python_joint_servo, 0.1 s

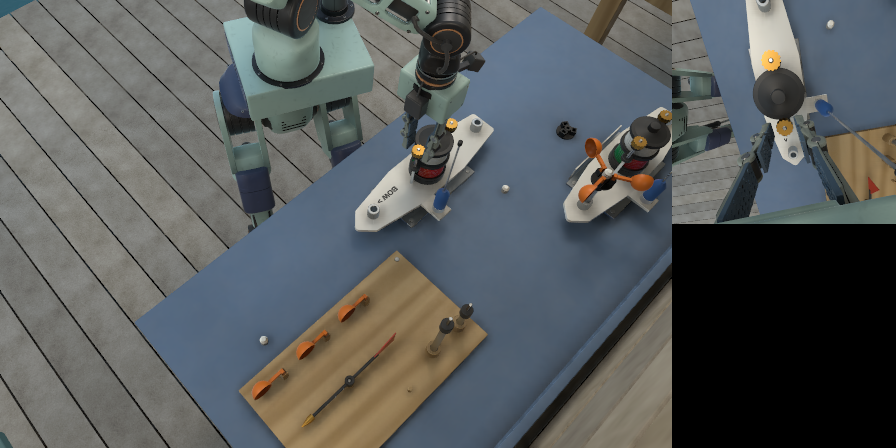R joints 48 31 92 128 -36 59 -54, 325 167 179, -1 0 -100, 87 49 0, 33. Torso joints 379. Base. Camera 852 -168 1004, -45 15 -88, 31 95 0
arm.servo_j([0.831, 0.535, 1.612, 2.229, -0.628, 1.037, -0.939])
arm.gripper.move(0.033)
torso.move(0.379)
base.move(0.000, 0.000, 0.000)

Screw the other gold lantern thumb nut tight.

arm.servo_j([0.808, 0.665, 1.663, 2.226, -0.745, 1.124, -1.283])
